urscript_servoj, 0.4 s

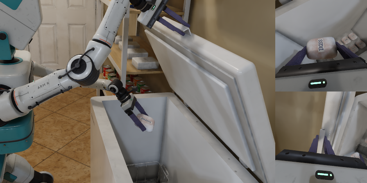R joints 115 11 -44 49 -140 90 113, 698 -179 1290, 87 0 -49, -49 0 -87, 22. L joints 58 28 -60 76 -134 56 18, 694 139 712, 61 -23 -76, -39 -92 -3, 123. Torso joints 213. Camera 236 -1118 1479, 28 87 -40, 96 -28 7
servoj([2.0013, 0.1922, -0.7677, 0.8575, -2.4391, 1.5734, 1.9732]) # right
rq_move(210) # right
servoj([1.0079, 0.4895, -1.0478, 1.3188, -2.3453, 0.9856, 0.3210]) # left
rq_move(10) # left
set_torso([0.213])

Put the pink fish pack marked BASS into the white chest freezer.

servoj([1.9999, 0.1945, -0.7707, 0.8427, -2.4435, 1.5764, 1.9694]) # right
rq_move(255) # right
servoj([1.0286, 0.2796, -1.0610, 0.8166, -2.1346, 0.8020, -0.0680]) # left
rq_move(36) # left
